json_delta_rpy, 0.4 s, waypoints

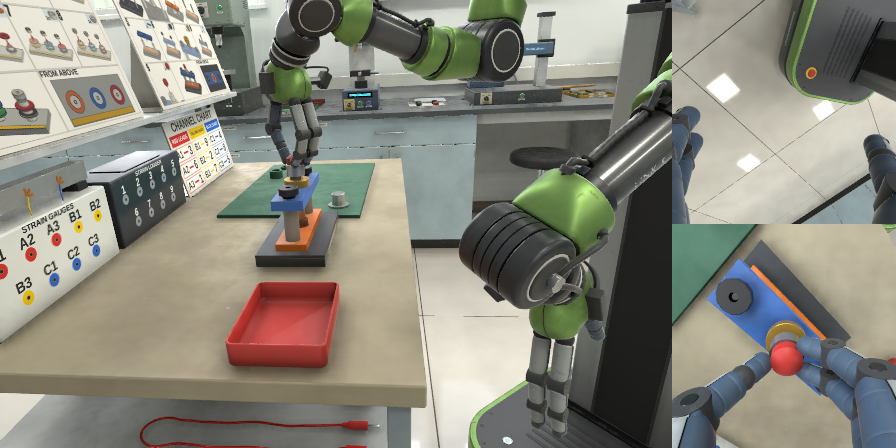R 540 -321 957, 0 0 -100, -18 98 0, 19, tips 0 -18 146, 12 19 147, -12 18 147. L 418 115 741, -30 7 -95, -94 -19 28, 126, tips 0 75 145, 12 -74 147, -12 -74 147. Base. Camera 884 341 1114, -50 -79 -36, -83 55 -5

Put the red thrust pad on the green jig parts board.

{"right": {"position": {"x": -0.5, "y": 0.5, "z": 4.8}, "rotation": {"roll": 1.6, "pitch": 0.3, "yaw": 0.0}, "grip": 0.02, "thumb": {"thumb_x": 0.0, "thumb_y": 12.8, "thumb_z": -5.9}, "index": {"index_x": 0.0, "index_y": -9.5, "index_z": -3.9}, "middle": {"middle_x": 0.0, "middle_y": -7.7, "middle_z": -4.0}}, "left": {"position": {"x": -0.1, "y": 0.0, "z": -0.1}}, "base": {"forward": 0.0, "left": 0.1, "turn_left": 0.0}}
